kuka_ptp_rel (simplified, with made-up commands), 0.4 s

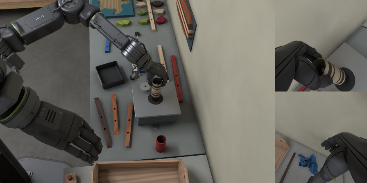R joints 163 19 -147 56 -38 81 -165, 523 -223 669, 0 0 -100, 100 0 0, 81, tips 13 -10 103, 18 89 104, 3 90 105, -11 90 102, -24 88 86. L joints 104 48 -115 84 69 -52 57, 649 299 215, 0 0 -100, -98 -18 0, 33, tips 13 -16 105, 17 -62 106, 2 -60 106, -11 -53 102, -23 -54 92. Torso joints 777. Base. Camera 678 -447 1147, -9 60 -80, 99 15 0

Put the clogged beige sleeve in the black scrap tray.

R: PTP_REL {A1 0.00, A2 -0.02, A3 0.01, A4 -0.05, A5 0.01, A6 0.04, A7 -0.01}
L: PTP_REL {A1 5.15, A2 -0.13, A3 0.58, A4 -0.30, A5 4.72, A6 -4.05, A7 -3.54}
L: GRIP(17.7)
L: SET_thumb({thumb_x -0.9, thumb_y 6.1, thumb_z 3.0})
L: SET_index({index_x 0.3, index_y -3.8, index_z 1.4})
L: SET_middle({middle_x -0.9, middle_y -1.4, middle_z 0.2})
